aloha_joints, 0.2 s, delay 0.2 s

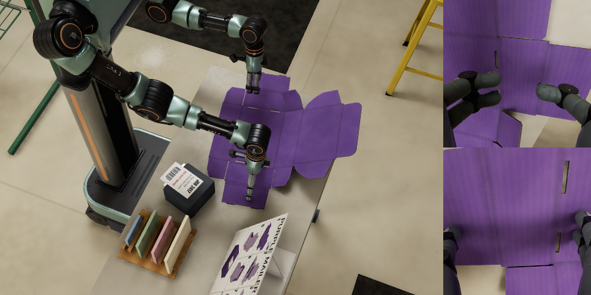R joints 32 -12 43 -10 -79 -92, 546 -119 16, -4 0 -100, -19 98 1, 126, tips 0 -76 145, 12 74 147, -12 75 146. L joints -2 -2 99 8 -91 -79, 433 184 63, 12 -18 -98, -18 96 -20, 36, tips 0 28 130, 12 -24 131, -12 -24 131. Torso joints 871. Base. Camera 875 -993 1767, -23 46 -86, 92 40 -3
[-0.030, -0.043, 1.732, 0.138, -1.581, -1.376, 0.28, 0.000, 0.028, 0.130, 0.012, -0.024, 0.131, -0.012, -0.024, 0.131, 0.565, -0.208, 0.754, -0.174, -1.374, -1.611, 1.00, 0.000, -0.076, 0.145, 0.012, 0.074, 0.147, -0.012, 0.075, 0.146, 0.871, 0.000, 0.000, 0.000]

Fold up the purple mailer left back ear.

[-0.165, -0.077, 1.768, 0.062, -1.578, -1.396, 0.27, 0.000, 0.026, 0.130, 0.012, -0.024, 0.130, -0.012, -0.025, 0.131, 0.596, -0.199, 0.636, -0.164, -1.317, -1.586, 0.94, 0.000, -0.058, 0.151, 0.012, 0.073, 0.147, -0.012, 0.052, 0.153, 0.870, 0.000, 0.000, 0.000]
